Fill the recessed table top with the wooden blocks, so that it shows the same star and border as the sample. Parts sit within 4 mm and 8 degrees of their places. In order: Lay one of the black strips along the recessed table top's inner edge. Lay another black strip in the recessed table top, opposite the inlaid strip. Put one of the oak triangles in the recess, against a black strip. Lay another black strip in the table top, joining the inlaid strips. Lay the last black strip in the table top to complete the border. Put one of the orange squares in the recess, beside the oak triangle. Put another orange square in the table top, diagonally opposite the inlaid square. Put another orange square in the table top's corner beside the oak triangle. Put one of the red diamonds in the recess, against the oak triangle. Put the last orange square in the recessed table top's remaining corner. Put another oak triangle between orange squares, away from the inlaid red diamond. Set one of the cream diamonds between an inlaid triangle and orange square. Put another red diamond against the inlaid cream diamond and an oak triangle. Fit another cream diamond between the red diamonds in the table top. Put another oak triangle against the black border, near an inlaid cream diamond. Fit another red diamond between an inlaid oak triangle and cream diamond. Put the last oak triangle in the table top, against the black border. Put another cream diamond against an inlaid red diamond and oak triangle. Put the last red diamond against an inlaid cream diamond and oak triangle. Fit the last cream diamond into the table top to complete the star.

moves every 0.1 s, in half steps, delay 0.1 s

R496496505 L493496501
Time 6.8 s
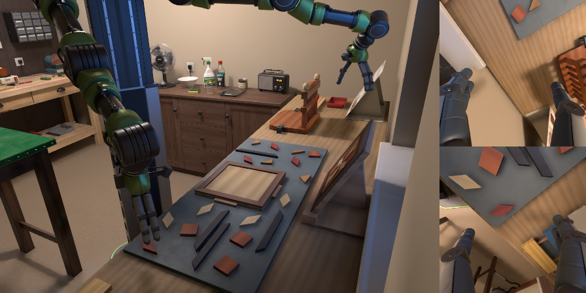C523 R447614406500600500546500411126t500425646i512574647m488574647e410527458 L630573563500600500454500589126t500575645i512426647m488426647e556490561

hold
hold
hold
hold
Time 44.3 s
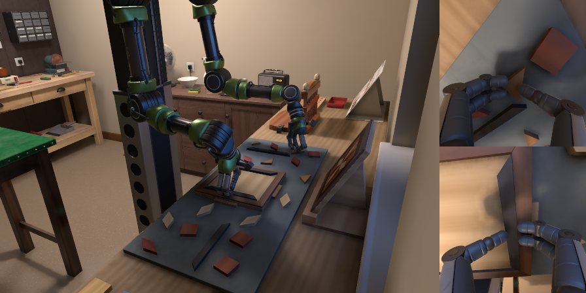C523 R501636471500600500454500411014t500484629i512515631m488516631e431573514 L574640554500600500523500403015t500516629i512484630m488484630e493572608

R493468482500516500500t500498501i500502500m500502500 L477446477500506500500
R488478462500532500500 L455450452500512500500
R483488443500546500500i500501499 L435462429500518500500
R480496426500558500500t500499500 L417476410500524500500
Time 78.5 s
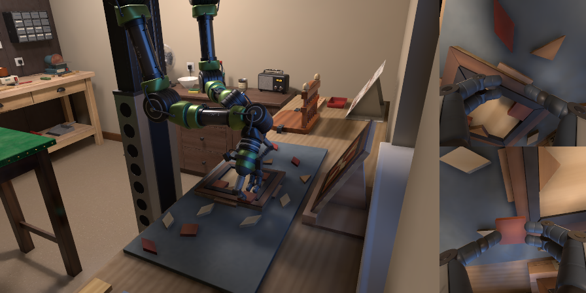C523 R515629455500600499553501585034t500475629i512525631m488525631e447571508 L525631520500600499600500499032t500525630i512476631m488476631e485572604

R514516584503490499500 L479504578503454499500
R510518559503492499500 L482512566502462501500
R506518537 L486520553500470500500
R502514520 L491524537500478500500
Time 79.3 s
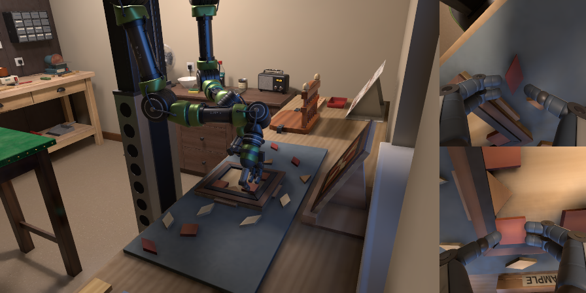C523 R518634472500600500546500589034t500475629i512525631m488525631e444571512 L521636538500600499594500535032t500525630i512476631m488476631e482573615

L497502503
hold
hold
hold
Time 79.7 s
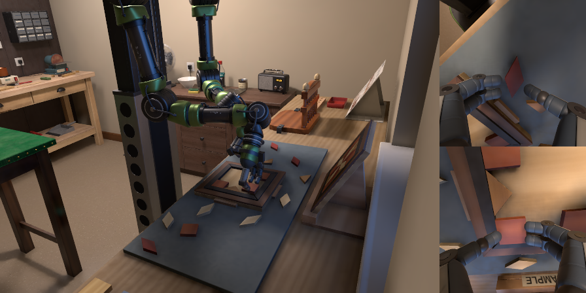C523 R518634472500600500546500589034t500475629i512525631m488525631e444571512 L521636539500600500593500536032t500525630i512476631m488476631e482573615

hold
hold
hold
R498500499 L498500499
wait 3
R497498501498500499500 L501504503
L502510505500502500500
R497502503 L502516505
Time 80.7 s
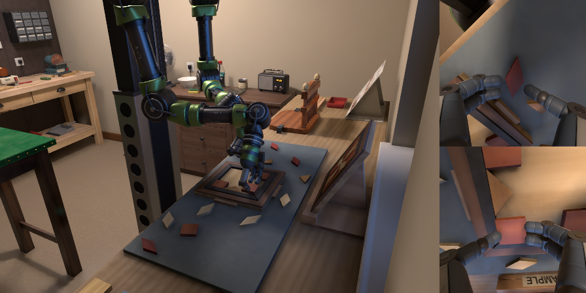C523 R518634472500600500546500589034t500475629i512525631m488525631e444571512 L521637538500600500593500536032t500525630i512476631m488476631e482573615

R497508501 L500518504
R498512499 L499516502
R500512496 L499514502
R500508496 L500510500
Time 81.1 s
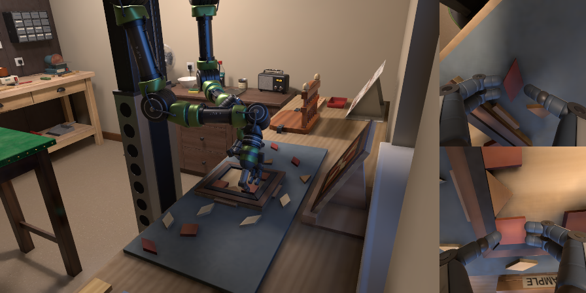C523 R518635472500600499546501589034t500475629i512525631m488525631e443571512 L521639539500600500594500535032t500525630i512476631m488476631e482573615

Rt500505498i500496499m500496499 Lt500495500i500504500m500505500
Rt500502500i500499500m500499500 Li500505500
R497500501t500499500i500501500m500501500 Lt500495500i500505500m500505500
Rt500497500i500502500m500502500 L497500501t500495500i500505500m500506500
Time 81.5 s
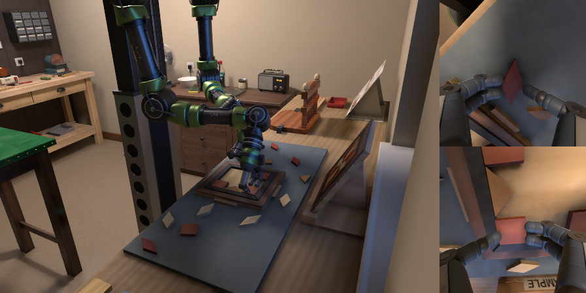C523 R518636471500600499547501589034t500475629i512526631m488526631e444571512 L521641539500600500594500535026t500522630i512479631m488479631e482573615

Rt500496500i500503500m500503500 Lt500499500i500501500m500501500
Lt500497498i500502498m500502498
Lt500495496i500504497m500504497
hold
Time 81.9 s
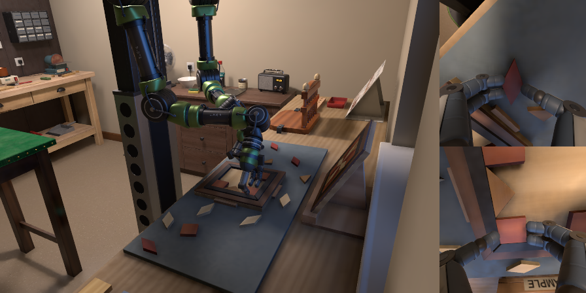C523 R518636471500600499547501589039t500472629i512528631m488528631e444571512 L521641539500600500594500535023t500521630i512480631m488481631e482573615

Rt500499501 Lt500497499i500503499m500503499
Rt500498501 Lt500497499m500503499
R499498502 L499498502i500504499
R499496502 L499496502t500496498m500504498
R500494500 L499492502t500495498i500505498
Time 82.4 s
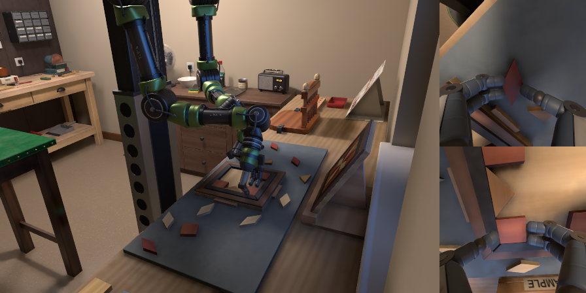C523 R518636472500600499546501589041t500471629i512528631m488529631e444571512 L521641539500600500594500535021t500519628i512480631m488481631e482573615

R500482500 L499480502m500505498
R498472499 L498468499498502499500
R488470493t500501500 L494454489498510499500
R475474483500496500500t500499500i500502500m500502500 L488446471501520498500
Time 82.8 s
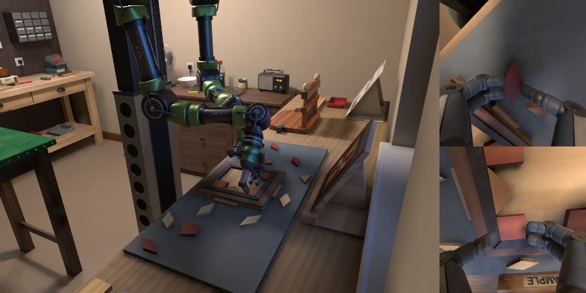C523 R518634471500600499546501589042t500469630i512528631m488529631e444571512 L521638539500600500594500535021t500519628i512480631m488482631e482573615

R453484462500490500500 L477450438501540498500
R434490441500484500500 L469460406500560500500
R415496424500480500500 L459476382500576500500
R407498417500478500500 L456488368500586500500
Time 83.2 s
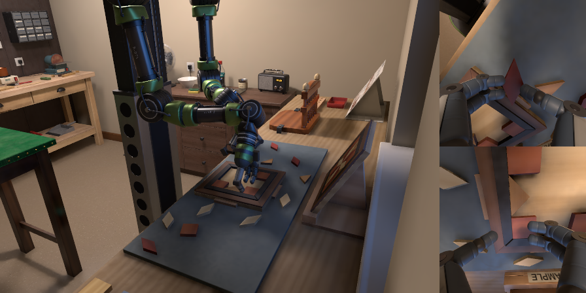C523 R512631466500600500542500591044t500469630i512530631m488530631e439572512 L518631530500600500599500516021t500519629i512481631m488482631e482573612

R402500414498476499500 L454494363500590500500
R400498414498476499500 L455498361498590499500
R399498415497476501500 L456500368497588501500
R401498416497476501500 L459502378497582501500
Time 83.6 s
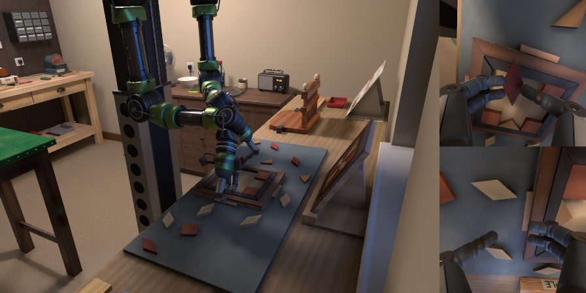C523 R497631452501600500530499595045t500469630i512530631m488530631e429573516 L511629508500600501594500467021t500519629i512481631m488482631e484572599

R405500418497476501500 L466508396497568501500
R411504423497478501500 L473514416497554501500
R425510435497482501500 L481518444497538501500
R441518451497486501500 L487516464497524501500
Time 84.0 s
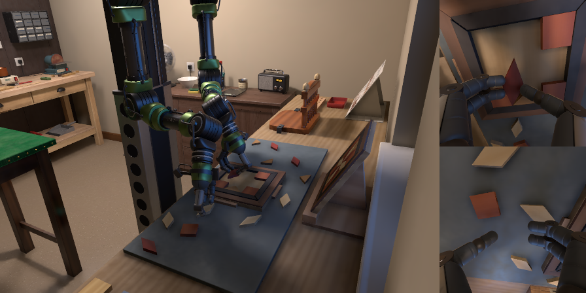C523 R483631439500600500518499598045t500469630i512530631m488530631e426573519 L506630491500600501575500434021t500519629i512481631m488482630e485569587

R458522467498490499500 L494512484497514501500
R474520480498494499500 L497508492
R485516489
hold
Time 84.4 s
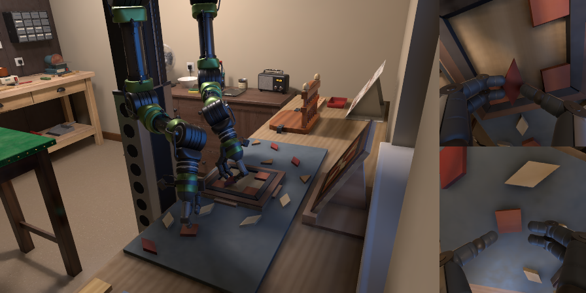C523 R473634431500600500510500599045t500469630i512530631m488530631e426573520 L504633484500600500564500423021t500519629i512481631m488482630e485568583

R496504498
hold
hold
hold
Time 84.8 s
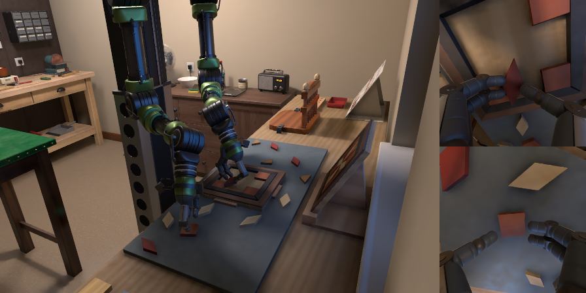C523 R472636429500600500509500600045t500469630i512530631m488530631e427573520 L504633484500600500564500423021t500519629i512481631m488482630e485568583

hold
hold
R500498504 L498498504
L500498504
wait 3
R498504504 L499498502501506498500
R498510506 L498500499501512498500
